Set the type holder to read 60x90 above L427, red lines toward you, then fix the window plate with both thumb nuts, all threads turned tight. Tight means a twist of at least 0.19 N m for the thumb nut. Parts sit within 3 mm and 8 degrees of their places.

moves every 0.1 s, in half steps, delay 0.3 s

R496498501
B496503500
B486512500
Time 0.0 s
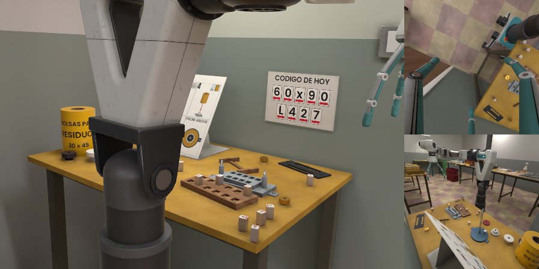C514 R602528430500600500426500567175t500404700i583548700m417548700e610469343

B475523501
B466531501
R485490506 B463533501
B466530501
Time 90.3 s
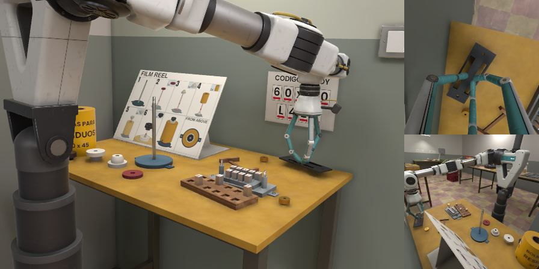C514 R582580530500600500417500445011t500483698i506507697m494507697e546495448

hold
hold
R496490499
R496480499
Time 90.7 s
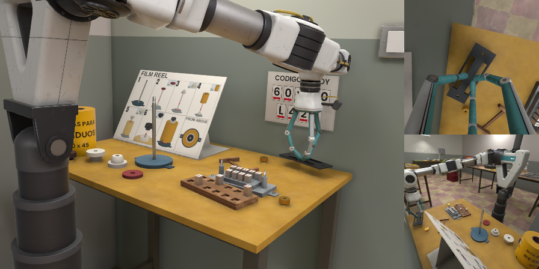C514 R582577530500600500417500445011t500483698i506507697m494507697e547494448

R496462499
R493446496500498500500
R483438488500496500500
R467440475500494500500
R445454462500492500500
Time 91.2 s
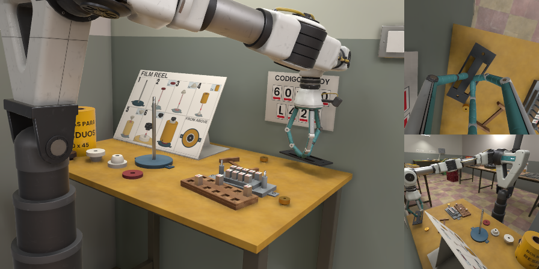C514 R582574530500600500417500445011t500483698i506507697m494507697e547493447

R427470446500488500500
R411484433500486500500
R401490424500484500500
R394494421500482500500
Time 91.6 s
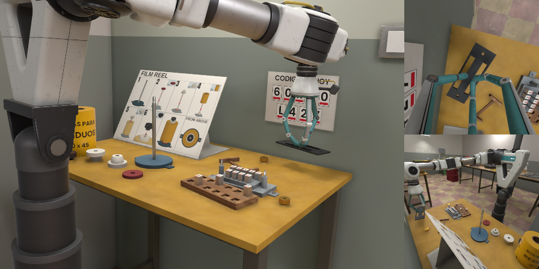C514 R576566526501600500419501442011t500483698i506507697m494507697e551490441

R392498420500482502500
R392498420499482502500
R393498419499482502500
R393498419498482500500
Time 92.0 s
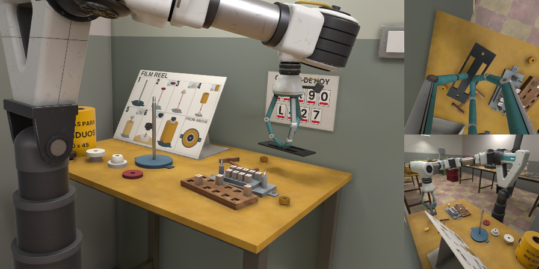C514 R561564514502600501425502434011t500483698i506507697m494507697e555492426

R396500421500482500500
R404508429500484500500
R419516440500486502500
R438520456499490502500
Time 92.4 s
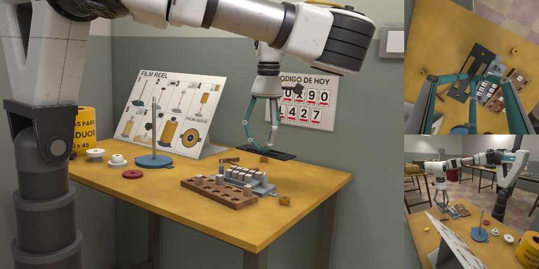C514 R544565501501600501432502427011t500483698i506507697m494507697e557493414

R458518471
R476510485498496500500
R488506493
hold
